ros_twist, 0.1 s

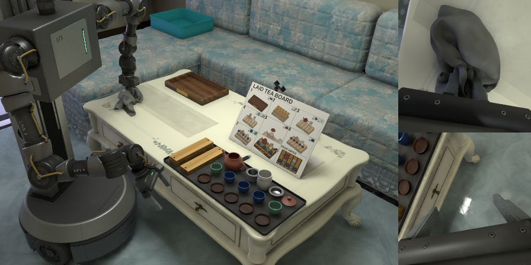R 558 -190 547, 47 15 -87, 13 -99 -10, 110. L 2 595 481, -3 1 -100, 99 -14 -3, 19. Base. Camera 1032 -1146 1505, -28 79 -54, 94 33 0

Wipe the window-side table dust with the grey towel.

right_twist: {linear: {x: 0.000, y: 0.000, z: 0.000}, angular: {x: 0.00, y: 0.00, z: 0.00}}
right_gripper: {position: 0.110}
left_twist: {linear: {x: 0.211, y: -0.121, z: 0.001}, angular: {x: -0.02, y: -0.01, z: -0.35}}
left_gripper: {position: 0.010}
cmd_vel: {linear: {x: 0.000, y: 0.000}, angular: {z: 0.00}}
